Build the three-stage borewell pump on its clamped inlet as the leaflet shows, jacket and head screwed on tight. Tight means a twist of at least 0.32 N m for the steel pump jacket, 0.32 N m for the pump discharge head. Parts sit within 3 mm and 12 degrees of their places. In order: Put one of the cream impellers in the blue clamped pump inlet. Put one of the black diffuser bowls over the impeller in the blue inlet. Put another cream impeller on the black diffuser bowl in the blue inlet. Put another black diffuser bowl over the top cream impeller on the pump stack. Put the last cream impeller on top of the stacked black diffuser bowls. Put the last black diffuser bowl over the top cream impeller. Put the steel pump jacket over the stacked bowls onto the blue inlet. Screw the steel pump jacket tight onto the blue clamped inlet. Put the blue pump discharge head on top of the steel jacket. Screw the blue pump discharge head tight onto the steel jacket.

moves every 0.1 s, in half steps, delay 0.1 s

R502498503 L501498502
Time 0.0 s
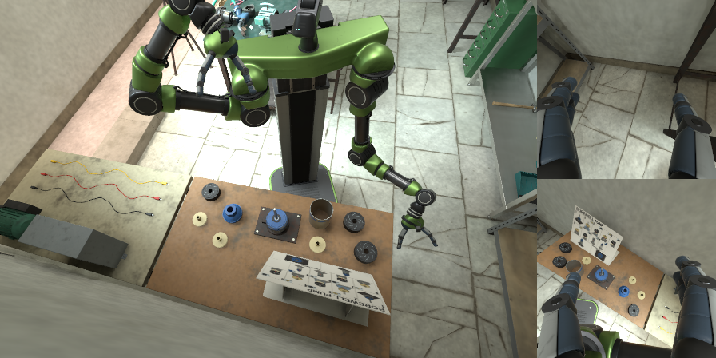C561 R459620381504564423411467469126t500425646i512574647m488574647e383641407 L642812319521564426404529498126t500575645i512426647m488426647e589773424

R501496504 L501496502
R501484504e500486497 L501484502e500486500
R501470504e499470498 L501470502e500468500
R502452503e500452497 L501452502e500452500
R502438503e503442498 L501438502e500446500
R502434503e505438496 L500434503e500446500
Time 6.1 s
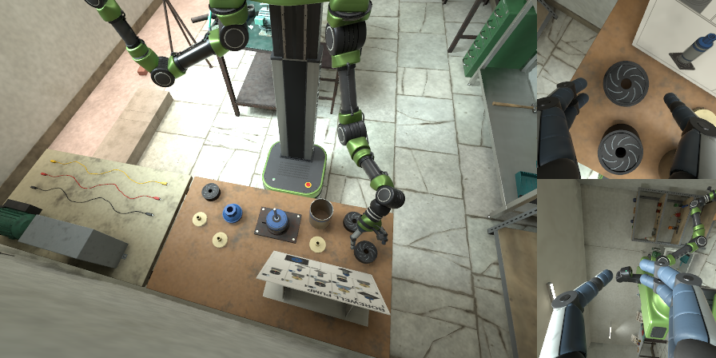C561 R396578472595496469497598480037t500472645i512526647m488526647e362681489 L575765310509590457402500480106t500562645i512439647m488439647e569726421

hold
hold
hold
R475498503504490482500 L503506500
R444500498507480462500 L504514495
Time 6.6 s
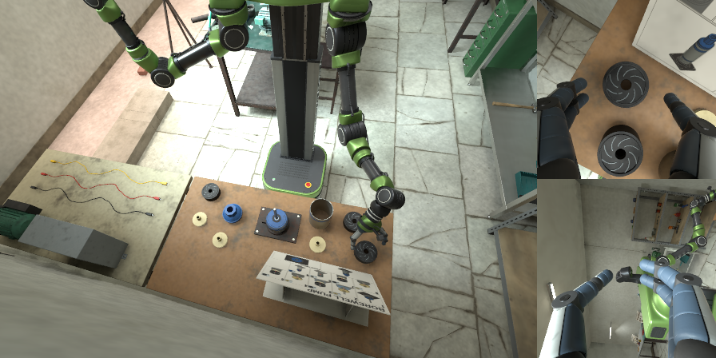C561 R396578471595496469497598480037t500472645i512526647m488526647e362681489 L575766310509590457402500480106t500562645i512439647m488439647e569726421

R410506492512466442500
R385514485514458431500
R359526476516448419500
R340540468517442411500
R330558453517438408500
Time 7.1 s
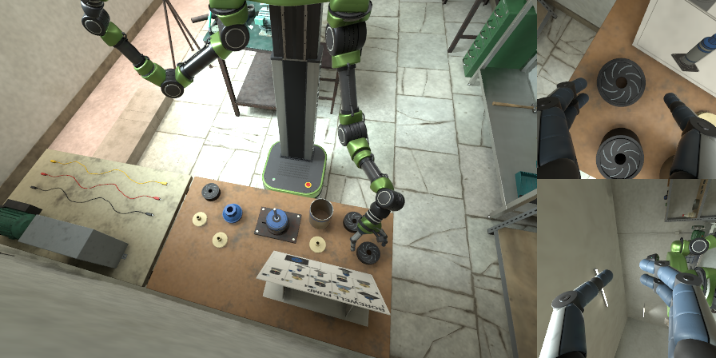C561 R377579469591460489539592493037t500472645i512526647m488526647e369694483 L575768309509590457402500480106t500562645i512439647m488439647e569725421

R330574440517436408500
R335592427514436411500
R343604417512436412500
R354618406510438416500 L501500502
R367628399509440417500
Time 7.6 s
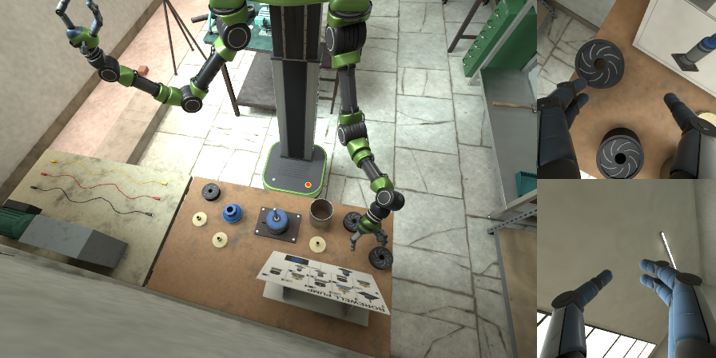C561 R340594456545412515582547533037t500472645i512526647m488526647e385713476 L575768309509590457402500480106t500562645i512439647m488439647e569725421

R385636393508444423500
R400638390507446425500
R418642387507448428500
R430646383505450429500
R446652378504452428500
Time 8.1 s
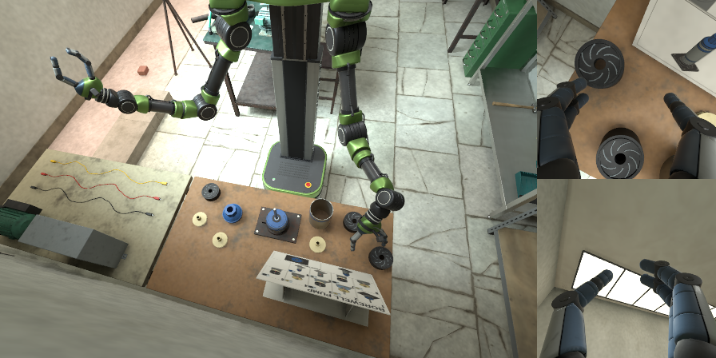C561 R313622433483402514573498568037t500472645i512526647m488526647e399723472 L575768309509590457402500480106t500562645i512439647m488439647e569725421

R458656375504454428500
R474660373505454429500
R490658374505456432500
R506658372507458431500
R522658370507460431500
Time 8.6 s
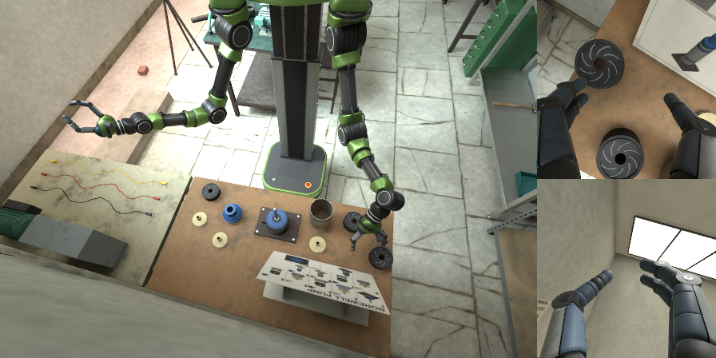C561 R304657405435424497535466587037t500472645i512526647m488526647e409728470 L575768309509590457402500480106t500562645i512439647m488439647e569725421

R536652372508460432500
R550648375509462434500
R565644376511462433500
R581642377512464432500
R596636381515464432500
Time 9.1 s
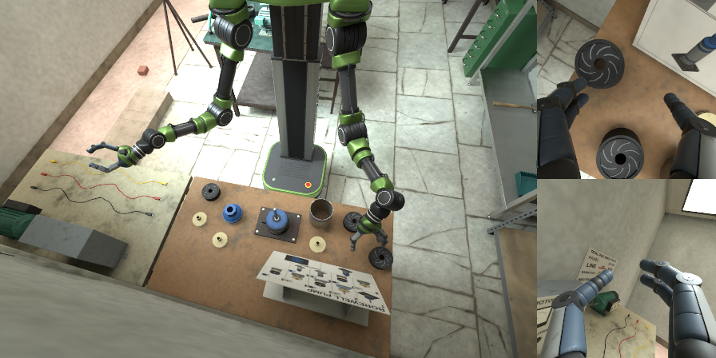C561 R311691377411465470489454588037t500472645i512526647m488526647e416730467 L575768309509590457402500480106t500562645i512439647m488439647e569725421

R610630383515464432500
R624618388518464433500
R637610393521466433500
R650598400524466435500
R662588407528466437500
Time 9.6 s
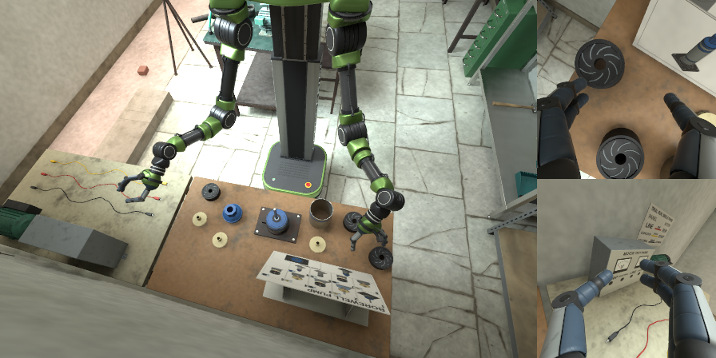C561 R335720351417514446446461574037t500472645i512526647m488526647e421729461 L575768309509590457402500480106t500562645i512439647m488439647e569725421

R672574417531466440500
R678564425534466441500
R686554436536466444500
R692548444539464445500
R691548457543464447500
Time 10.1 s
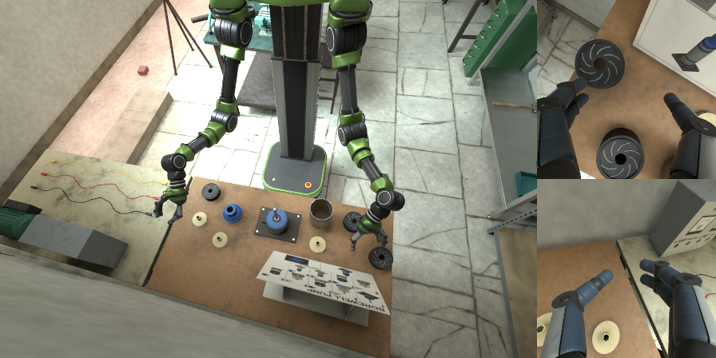C561 R373738333447559438416477549037t500472645i512526647m488526647e424724451 L575768309509590457402500480106t500562645i512439647m488439647e569725421

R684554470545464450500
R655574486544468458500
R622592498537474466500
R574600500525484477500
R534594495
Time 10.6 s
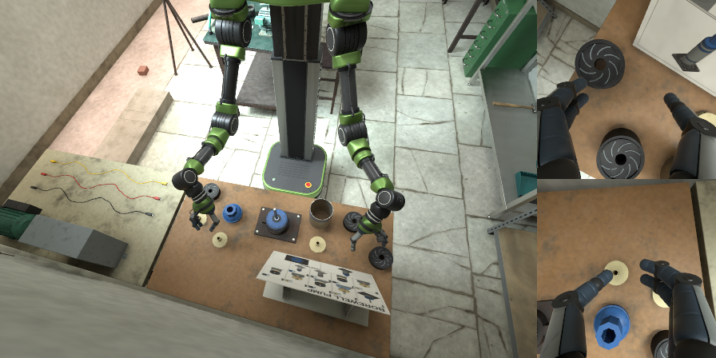C561 R410753327485588454403496523037t500472645i512526647m488526647e428716438 L575768309509590457402500480106t500562645i512439647m488439647e569726421

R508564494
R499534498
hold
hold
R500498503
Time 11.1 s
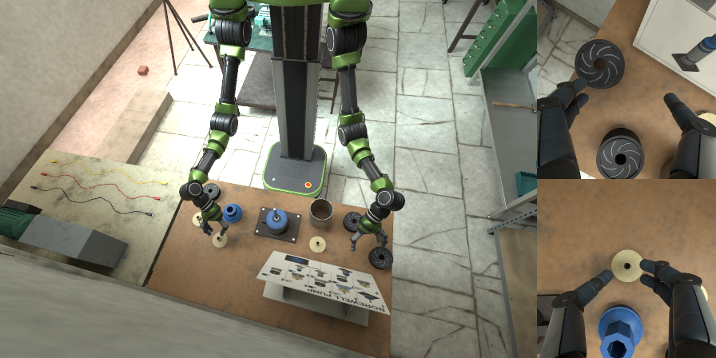C561 R415766326492591459402500520037t500472645i512526647m488526647e428714436 L575768309509590457402500480106t500562645i512439647m488439647e569726421

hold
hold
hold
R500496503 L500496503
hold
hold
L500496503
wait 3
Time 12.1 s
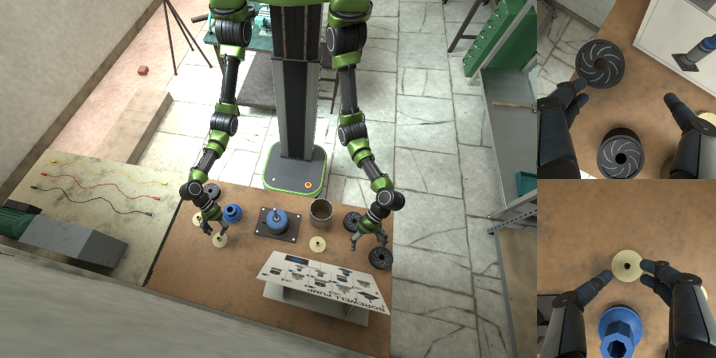C561 R414766326492591459402500520037t500472645i512526647m488526647e428714436 L575768309509590457402500480106t500562645i512439647m488439647e569726421

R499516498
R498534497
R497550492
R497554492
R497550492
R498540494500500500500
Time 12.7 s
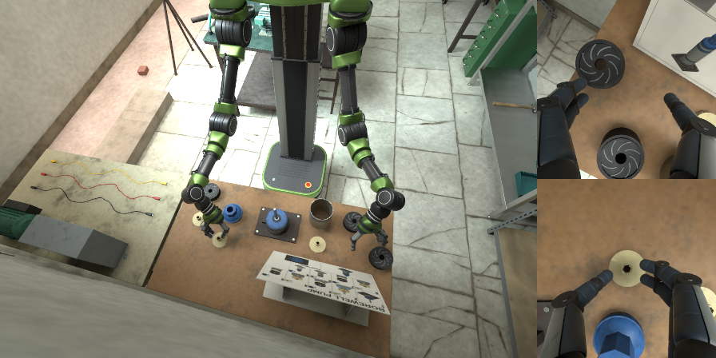C561 R414774325492591459402500520037t500472645i512526647m488526647e427710433 L575768309509590457402500480106t500562645i512439647m488439647e569726421

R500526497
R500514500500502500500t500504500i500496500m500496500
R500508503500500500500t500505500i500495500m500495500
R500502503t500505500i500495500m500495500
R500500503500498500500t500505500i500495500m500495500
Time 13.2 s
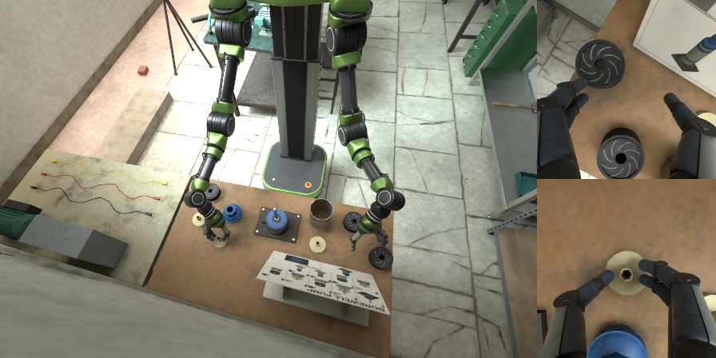C561 R414779324492591459402500520031t500475645i512524647m488524647e427707430 L575768309509590457402500480106t500562645i512439647m488439647e569726421

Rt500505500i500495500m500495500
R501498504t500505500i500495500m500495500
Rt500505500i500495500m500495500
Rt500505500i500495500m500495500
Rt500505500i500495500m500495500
